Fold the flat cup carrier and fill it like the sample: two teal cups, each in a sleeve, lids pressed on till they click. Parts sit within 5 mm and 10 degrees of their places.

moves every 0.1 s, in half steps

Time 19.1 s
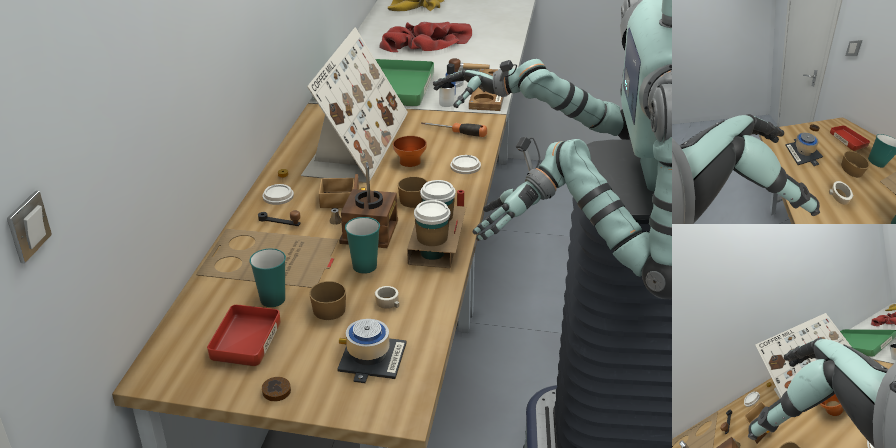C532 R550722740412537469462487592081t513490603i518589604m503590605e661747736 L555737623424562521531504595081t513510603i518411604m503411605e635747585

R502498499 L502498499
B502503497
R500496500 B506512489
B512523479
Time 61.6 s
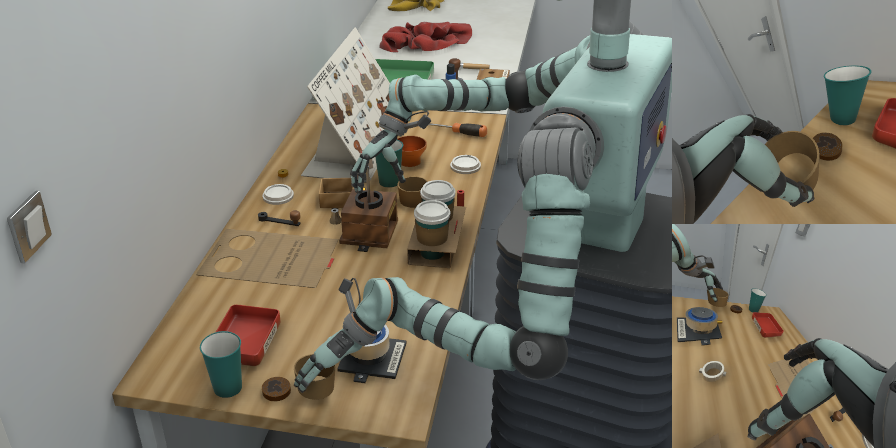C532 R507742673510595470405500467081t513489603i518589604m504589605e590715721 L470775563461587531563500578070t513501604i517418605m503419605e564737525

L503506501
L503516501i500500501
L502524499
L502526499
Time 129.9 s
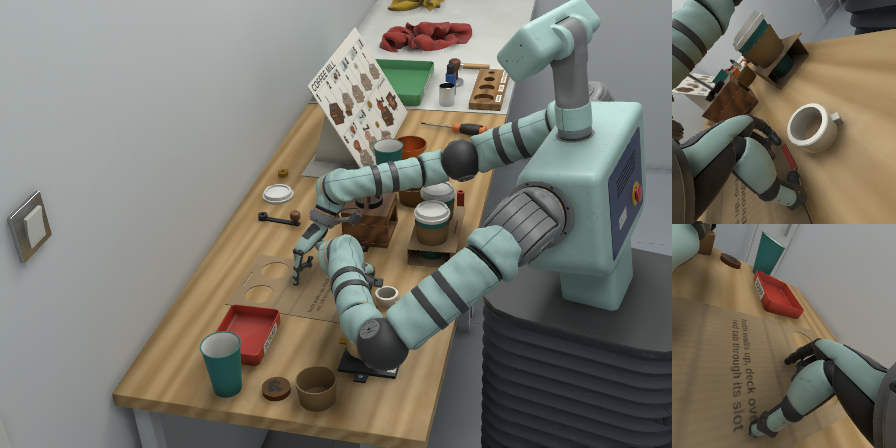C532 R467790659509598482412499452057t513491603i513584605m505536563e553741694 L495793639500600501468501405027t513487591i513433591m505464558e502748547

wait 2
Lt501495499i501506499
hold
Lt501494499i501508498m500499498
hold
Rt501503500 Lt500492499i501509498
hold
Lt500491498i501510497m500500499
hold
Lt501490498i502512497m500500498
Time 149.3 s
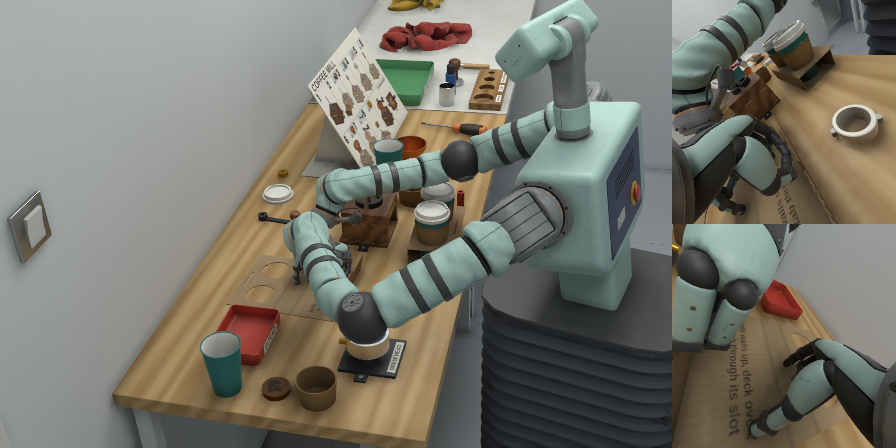C532 R466790659508598481412498452056t513490603i513579606m505536563e554742694 L484782643513599496468500405000t514467590i517458592m506463557e495740555

hold
Rt500501500
Rt500500501i500498501
hold
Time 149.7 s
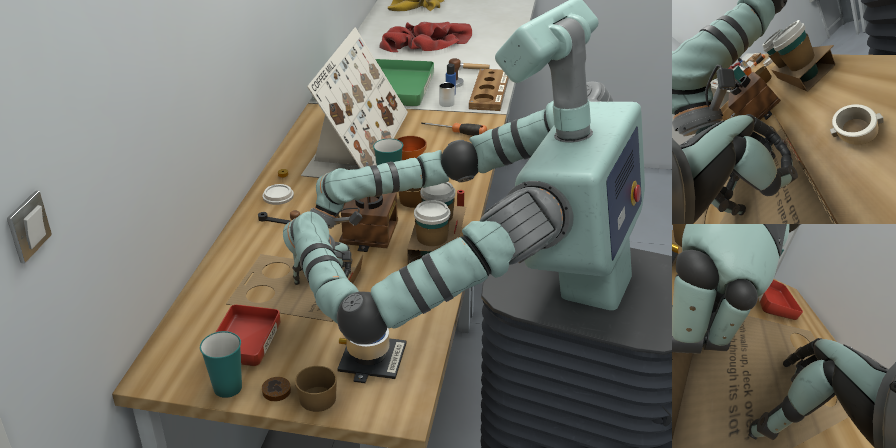C532 R466790659508598481412498452056t512490603i513579606m505536563e554742694 L484782643513599496468500405000t514467590i517458592m506463557e495740555

hold
hold
hold
Ri500499500
hold
Rt501499500i501500500
hold
Ri500501500
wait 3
Ri500501499
Ri500502499
hold
hold
Rt499500500
Ri499501500
Ri499500500
hold
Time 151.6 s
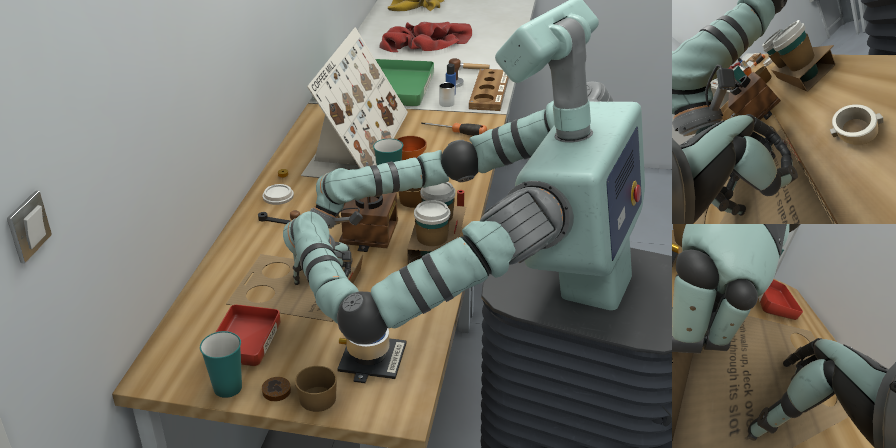C532 R466790659508598481412498452056t513489603i513580606m505536563e554742694 L484782643513599496468500405000t514467590i517458592m506463557e495740555

Rt500501499i500499500
Rt500501500
hold
Rt500501500
Rt500502501i500498501
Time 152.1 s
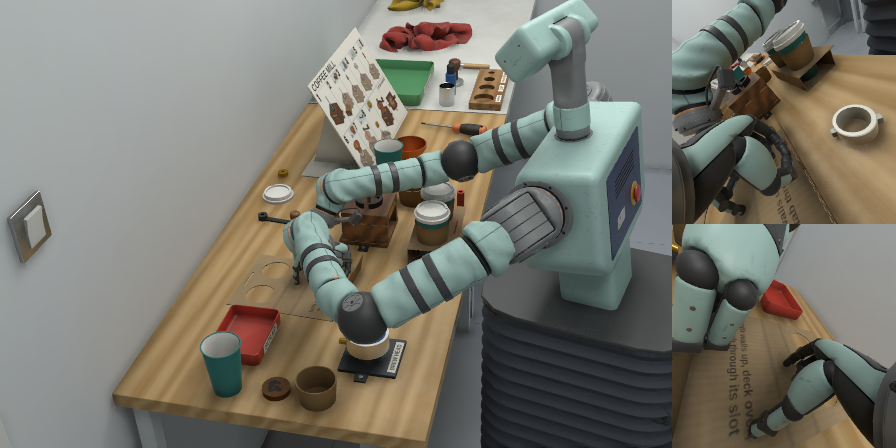C532 R466790659508598481412498452056t513490603i513580605m505536563e554742694 L484782643513599496468500405000t514467590i517458592m506463557e495740555

hold
Rt500503501
Rt500503500
hold
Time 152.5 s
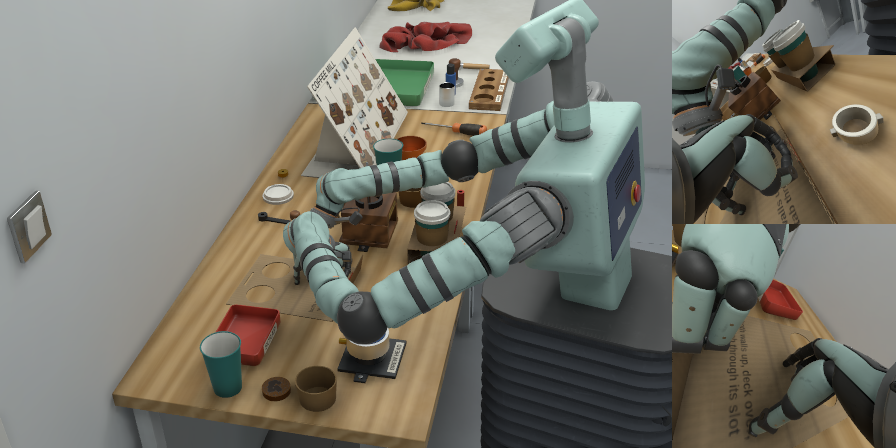C532 R466790659508598481412498452054t513491604i513579606m505536563e554742694 L484782643513599496468500405000t514467590i517458592m506463557e495740555

hold
Ri500499500
Rt500502500
Rt500503500
hold
Ri500499500
Rt500501500
Ri500499500
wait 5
Rt500501499
hold
Rt502501500
Rt503500500
hold
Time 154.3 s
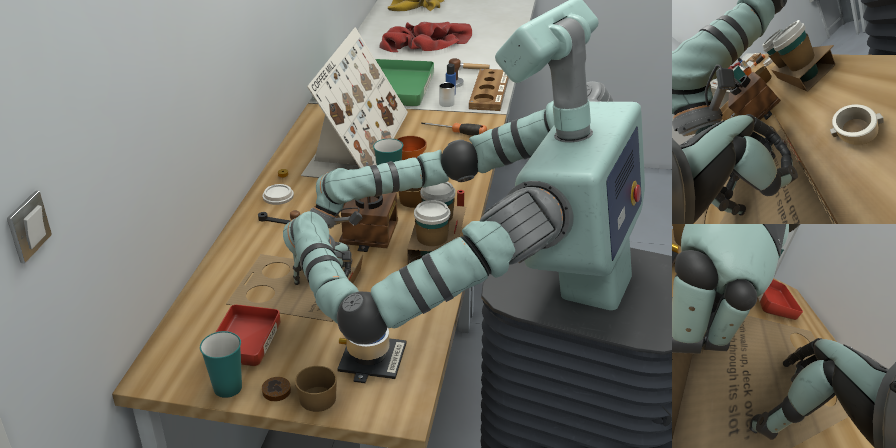C532 R466790659508598481412498452052t514493602i513579606m505536563e554742694 L484782643513599496468500405000t514467590i517458592m506463557e495740555

hold
Rt499498501i500499500
Rt497497501
Rt498497501
Rt497498500i500498501
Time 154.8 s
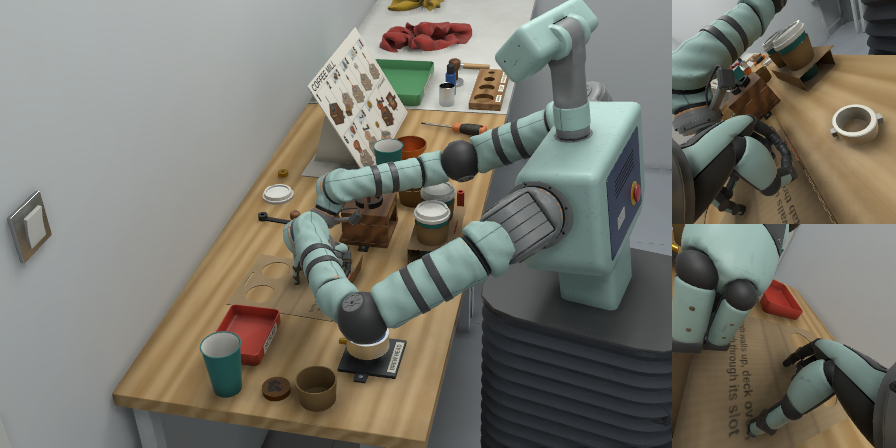C532 R466790659508598481412498452055t514490603i513579606m505536563e554742694 L484782642513599496468500405000t514467590i517458592m506463557e495740555

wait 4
Ri500499500
Ri500500499
Rt499500499i500501499
hold
